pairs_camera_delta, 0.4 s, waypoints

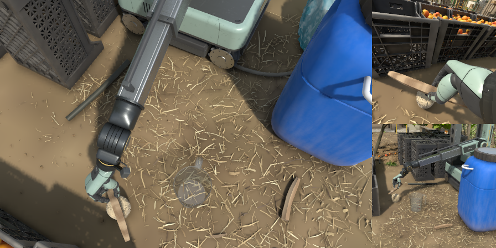R -228 222 880, 25 62 74, -90 43 -6, 7, tips 15 31 124, 15 62 125, 7 45 63, -11 43 56. Camera 1040, 0 -42 -91

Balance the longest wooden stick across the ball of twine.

position x=-4 y=+30 z=+37 rotation rx=-0.5 ry=+0.3 rz=+0.9 grip=-7 thumb thumb_x=+1 thumb_y=+11 thumb_z=-4 index index_x=+2 index_y=-12 index_z=-4 middle middle_x=+0 middle_y=+0 middle_z=+0 ring ring_x=+0 ring_y=+0 ring_z=+0
